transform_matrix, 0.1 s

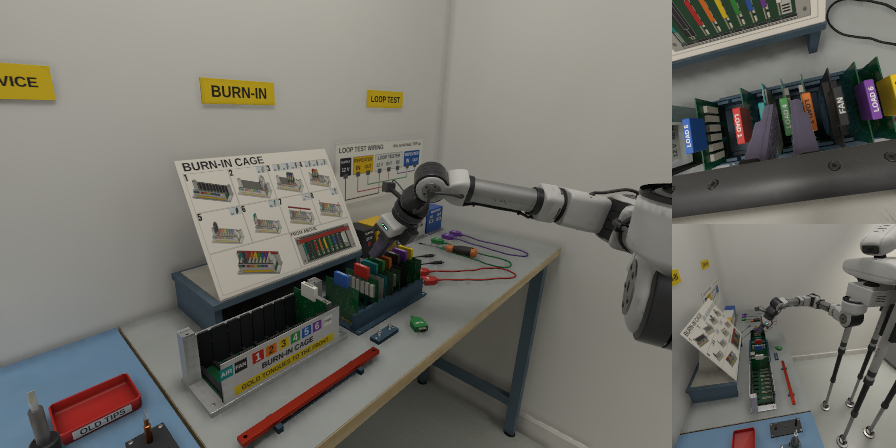R 765 -166 996, 57 -1 -82, -2 -100 0, 15. Base. Camera 272 482 1311, 67 -68 -29, -71 -70 1
matrix: 0.824 -0.018 0.567 0.765 -0.015 -1.000 -0.010 -0.166 0.567 0.000 -0.824 0.996; gripper: 0.015
base: 0.000 0.000 0.000

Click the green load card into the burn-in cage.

matrix: 0.824 -0.018 0.566 0.765 -0.015 -1.000 -0.010 -0.166 0.566 0.000 -0.824 0.981
